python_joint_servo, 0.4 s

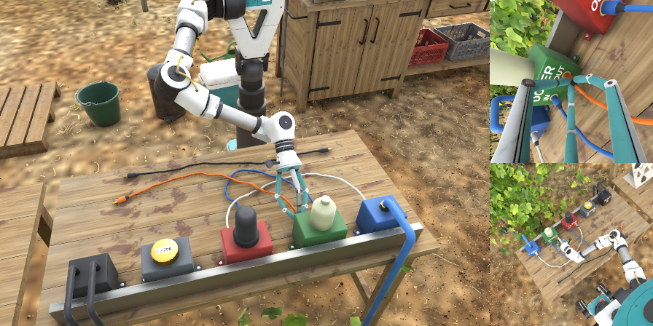R joints 78 27 -114 96 12 -65 -73, 747 -48 813, 79 -2 -61, -61 2 -79, 8, tips 0 -8 197, 11 6 200, -9 5 199. Torso joints 334. Base. Camera 1380 -362 1705, -70 16 -69, 24 97 -1
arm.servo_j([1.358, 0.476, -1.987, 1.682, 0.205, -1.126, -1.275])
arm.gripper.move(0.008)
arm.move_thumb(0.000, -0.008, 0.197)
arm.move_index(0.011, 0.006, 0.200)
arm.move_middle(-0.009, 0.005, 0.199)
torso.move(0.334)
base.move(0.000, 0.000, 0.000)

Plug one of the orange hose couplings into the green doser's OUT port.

arm.servo_j([1.354, 0.480, -1.988, 1.692, 0.191, -1.136, -1.268])
arm.gripper.move(0.000)
arm.move_thumb(0.000, -0.007, 0.196)
arm.move_index(0.004, 0.002, 0.197)
arm.move_middle(-0.002, 0.002, 0.196)
